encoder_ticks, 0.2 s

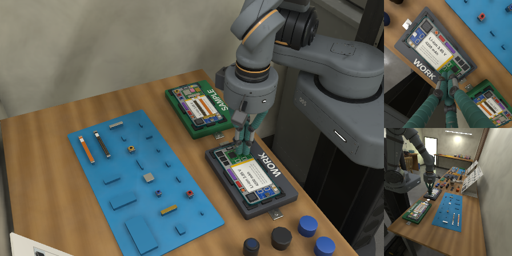R joints 52 -89 7 137 -10 41 116, 344 18 37, 0 1 -100, 100 -1 0, 2. Torso joints 624. Base. Camera 698 519 648, -31 -67 -67, -91 42 0
2645,1033,2131,3609,1933,2514,3372,2,624,0,0,2048

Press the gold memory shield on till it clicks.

2642,1037,2118,3603,1928,2538,3364,0,624,0,0,2048
